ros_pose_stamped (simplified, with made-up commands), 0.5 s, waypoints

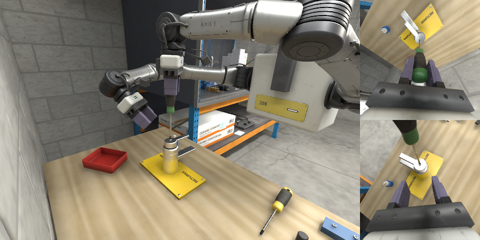R 588 -184 209, -50 50 -71, 70 71 0, 52. L 529 -122 322, 2 -2 -100, 68 74 0, 28. Base. Camera 804 343 426, -52 -78 -36, -84 55 2
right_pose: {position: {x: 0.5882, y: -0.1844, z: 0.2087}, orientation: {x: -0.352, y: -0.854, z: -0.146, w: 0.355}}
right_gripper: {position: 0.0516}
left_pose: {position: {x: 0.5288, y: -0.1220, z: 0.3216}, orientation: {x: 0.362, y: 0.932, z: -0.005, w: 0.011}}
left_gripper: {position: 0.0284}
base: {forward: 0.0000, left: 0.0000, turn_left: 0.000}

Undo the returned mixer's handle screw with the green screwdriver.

right_pose: {position: {x: 0.5876, y: -0.1840, z: 0.2087}, orientation: {x: -0.352, y: -0.854, z: -0.146, w: 0.355}}
left_pose: {position: {x: 0.5265, y: -0.1271, z: 0.3197}, orientation: {x: -0.203, y: 0.979, z: 0.005, w: 0.011}}
left_gripper: {position: 0.0001}
base: {forward: -0.0001, left: 0.0001, turn_left: 0.000}
